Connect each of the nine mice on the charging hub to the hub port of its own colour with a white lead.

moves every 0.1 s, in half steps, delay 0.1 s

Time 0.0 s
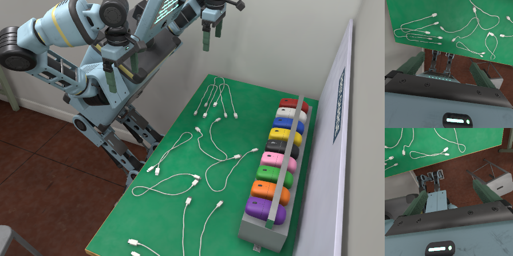C542 R452632447500600500460500408110e381606445 L522629506499600500460500408110e519610574

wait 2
L500502500
R500502500e497494497 Le504494504
Re496488496 Le506490505
Re494486495 Le507486507
Re494484495 Le509486508
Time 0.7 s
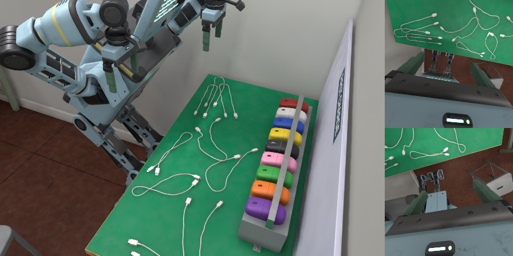C542 R452632447500600500460500408110e380604444 L522629506499600500460500408110e520608575

Re494480495 L501502499e509484508
Re494478495 Le509482508
Re493476493 Le510478510
Re493474490 Le510476510
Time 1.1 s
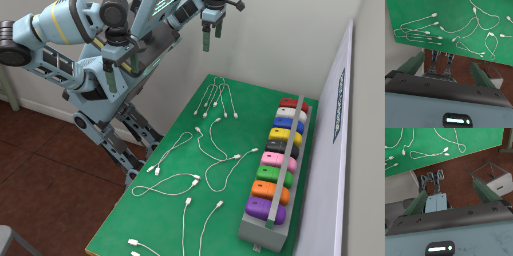C542 R452632447500600500460500408110e379600443 L521629506499600500460500408110e521604577

R500502500e493470490 L503500500e512474511
Re494468492 Le510474510
Re494468492 Le510474510
R500502500e495468490 Le509474508
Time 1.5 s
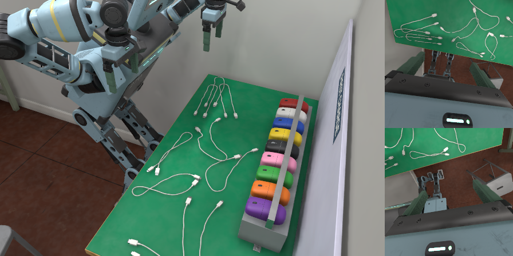C542 R452632447500600500460500408110e377593441 L522629506499600500460500408110e524599579

Re495466490 L501502499e509472508
Re497462492 Le506470508
Re497460492 Le506470508
Re498460490 Le504470507
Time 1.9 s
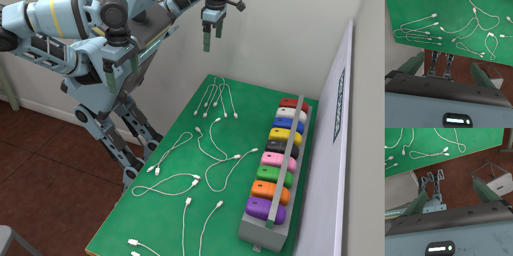C542 R452632447500600500460500408110e376585440 L522630506499600500460500408110e525592580

Re500458492 Le502470507
Re501456493 Le500468506
R501500501e501454493 Le497468506
Re504452493 Le496468504
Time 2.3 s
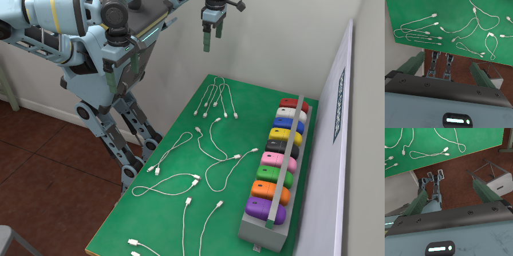C542 R452632447500600500460500408110e376576438 L522630506499600500460500408110e525585582

R500500500e503456494 L501500499e494470503
Re504462496 Le492474503
Re504468496 L500500500e493480502
R500498500e503472497 Le493482502
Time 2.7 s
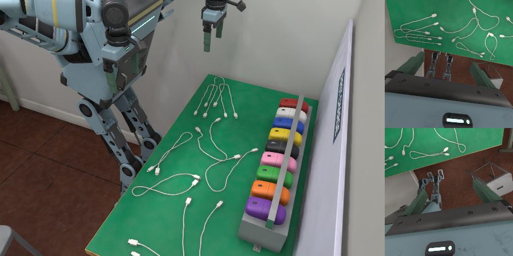C542 R452632447500600500460500408110e377567437 L522630506499600500460500408110e524580582

Re501478499 L500496500
hold
R500498500e500488500 L499496501e496492502
L499496501
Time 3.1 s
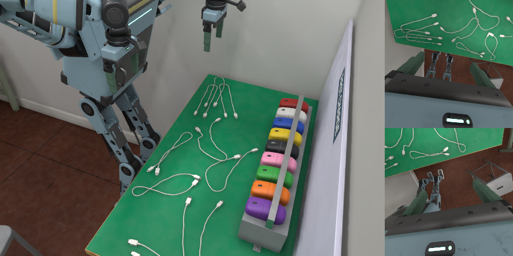C542 R452632447499600500460500408110e378564436 L522630506498600500460500408110e523578583

hold
L500504500
hold
hold
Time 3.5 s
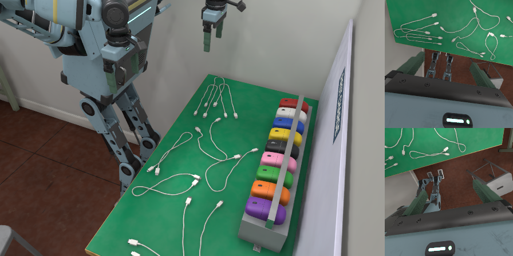C542 R453632447500600500460500408110e378563436 L522629506499600500460499408110e522577583

hold
B500499500
B501496501
B502492503
B503488504
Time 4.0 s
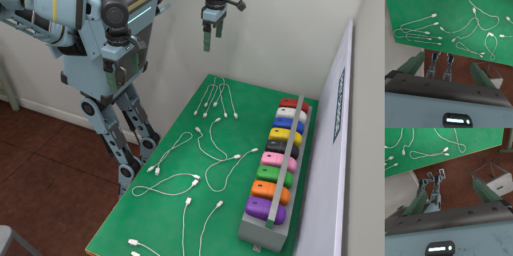C542 R453632447500600500460500408110e378563435 L522629505499600500460499408110e522577581

R498500496 B503483505
B504479507
B505476508
B506473509
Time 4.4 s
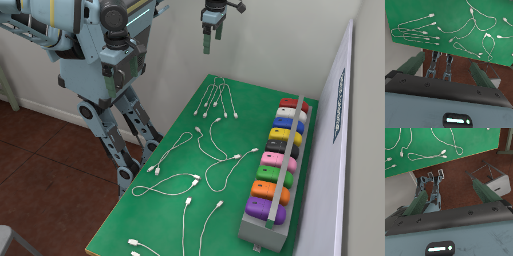C542 R453632439500600500462500408110e378563425 L521629499499600500462499407110e520577575

B507470510
B507468511
B508466511
B508464511
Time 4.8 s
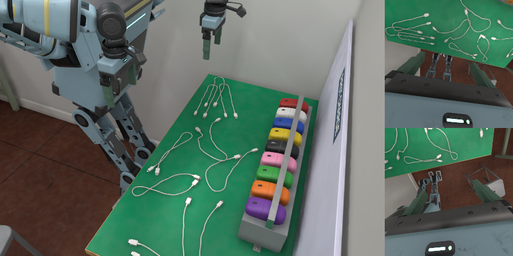C542 R454632427500600500464500407110e380563410 L520629489499600500465499406110e516577564

B508462512
B508461513
B509461513
B509462512
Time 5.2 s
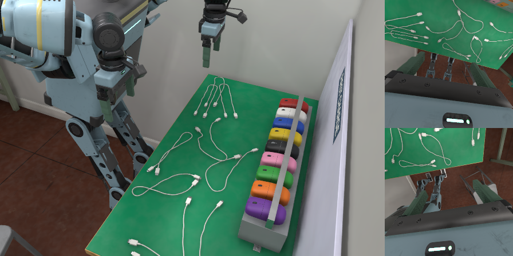C542 R455632412500600500468500405110e382563392 L519629476499600500468499405110e513577551

B508463512
B508464512
B508466511
B507468510
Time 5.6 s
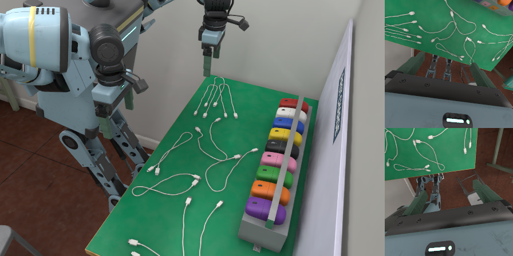C542 R457632397500600500471500404110e385563375 L519629463499600500472499404110e510577538

B506470510
B506473509
B505476508
B504479507
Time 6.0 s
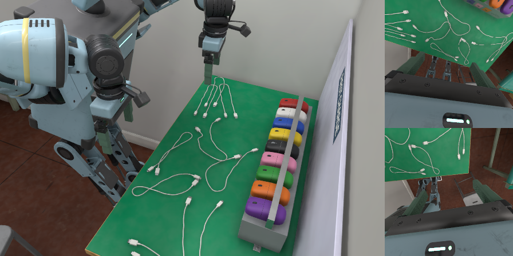C542 R459632385500600500474500403110e387563362 L519629453499600500475500403110e508577529

B503483506
B503488504
B502492502
hold
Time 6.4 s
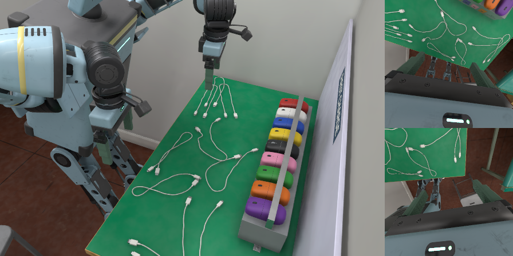C542 R460632379500600500476500403110e388563356 L519629448499600500476500403110e507577524

hold
hold
hold
hold
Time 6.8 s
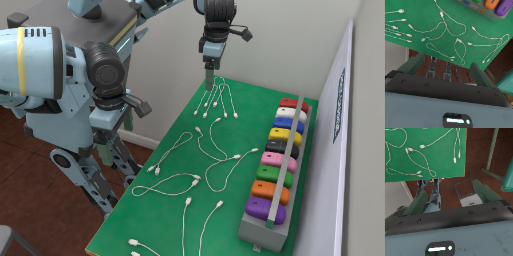C542 R460632379500600500476500403110e388563356 L519629448499600500476499403110e507577524

hold
hold
R502500504504502498500
R506502508510510495500
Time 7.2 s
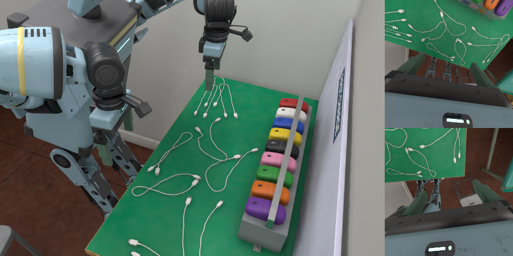C542 R460632379500600500475500403110e388563355 L519629448499600500476499403110e507577524

R510504515517518494500
R518504522527524492500e491518486
R525502529537534490500e488526481
R532498533544542489500e485534475
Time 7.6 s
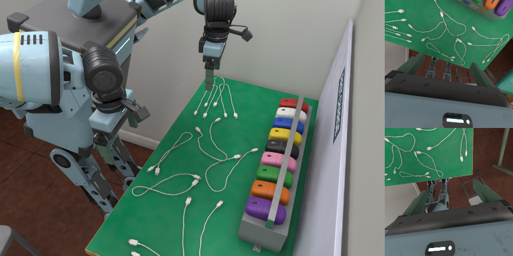C542 R463633383506599516462517409110e387567352 L519629448499600500476499403110e507577524

R539490537553550490500e485542469
R548484537563558491500e485550466
R557474532573564495500
R566464524581568502500
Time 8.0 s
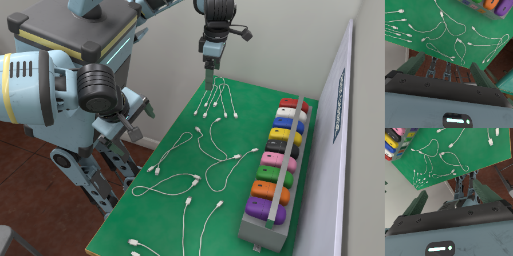C542 R472630391525584549434552445110e384578345 L519629448499600500476499403110e507577524

R574456512588572509500
R581454496598574516500
R584456478605574523500e503584465
R588466459611572534500e512592464
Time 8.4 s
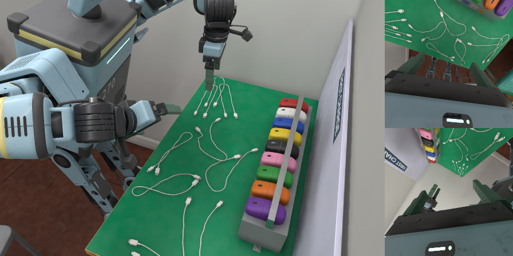C542 R489620392554543572420554527110e384594337 L519629448499600500476499403110e507577524

R590482442617568542500e520590470
R591506432622564549500e528592474
R591536430625558555500e535592478
R587564437625552560500e543588483
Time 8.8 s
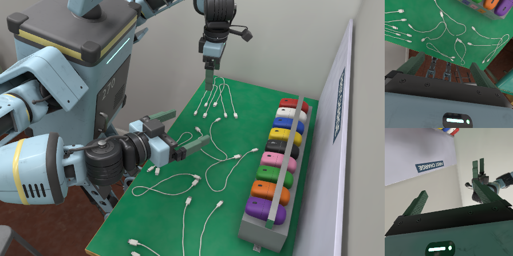C542 R508619379581506559444477579110e390613332 L519629448499600500476499403110e507577524

R582602451622548569500
R573624472618544573500
R562644498611540575500
R546654524601536576500e568566504
